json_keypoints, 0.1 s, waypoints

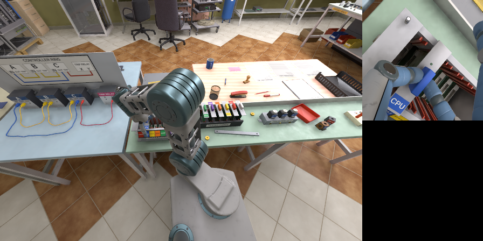R 476 309 156, 37 -3 -93, -5 -100 1, 5, tips 0 -12 155, 97 0 156, 0 12 156, -97 0 156. Base. Camera 12 155 739, 59 -6 -81, -10 -99 0
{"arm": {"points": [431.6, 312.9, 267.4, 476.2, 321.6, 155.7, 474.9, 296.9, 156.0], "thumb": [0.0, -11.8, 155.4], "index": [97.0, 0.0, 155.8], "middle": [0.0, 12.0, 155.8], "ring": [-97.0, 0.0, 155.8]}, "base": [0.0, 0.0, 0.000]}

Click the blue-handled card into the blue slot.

{"arm": {"points": [431.4, 313.0, 246.1, 475.1, 319.2, 134.1, 474.1, 299.2, 134.4], "thumb": [0.0, 14.5, 136.9], "index": [98.0, 0.0, 155.8], "middle": [0.0, -28.0, 121.8], "ring": [-98.0, 0.0, 155.8]}, "base": [0.0, 0.0, -0.001]}
